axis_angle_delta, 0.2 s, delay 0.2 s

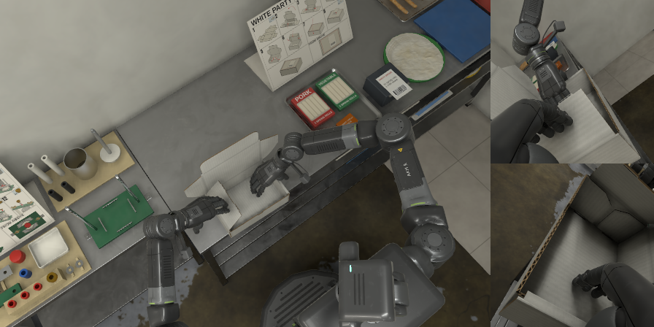R 478 -99 843, -1 -11 -99, 15 98 -11, 96, tips 15 -12 123, 22 105 124, 4 110 125, -13 107 121, -28 104 102. L 470 145 940, 0 -21 -98, 2 98 -21, 96, tips 15 16 121, 21 -102 125, 4 -101 125, -12 -101 121, -28 -96 107. Base. Camera 52 235 2261, 36 -20 -91, -58 -81 -5

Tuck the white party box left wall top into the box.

right position: -0.2 -0.3 -0.5; rotation: -0.90 0.43 0.10 1.5; gripper: 8.9; thumb: 0.0 0.0 0.0; index: 0.0 0.0 0.0; middle: 0.1 -1.1 0.2; ring: 0.0 0.0 0.0; little: 0.0 0.0 0.0
left position: -0.2 -3.2 -3.3; rotation: 0.98 -0.18 -0.04 1.9; gripper: 7.5; thumb: 0.0 -1.6 0.3; index: 0.0 1.3 0.0; middle: 0.0 1.2 0.0; ring: 0.0 1.2 0.0; little: 0.0 0.8 0.3
base: 0.0 0.0 0.0
